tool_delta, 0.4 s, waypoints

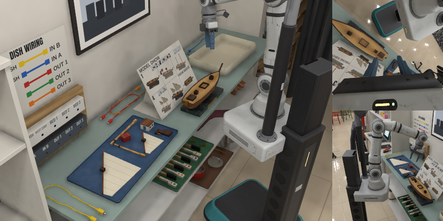R 219 839 1717, 8 96 -27, 24 -28 -93, 50. Base. Camera 1224, 0 58 81, 100 0 0

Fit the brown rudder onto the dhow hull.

R408545546487504450500 B500500500
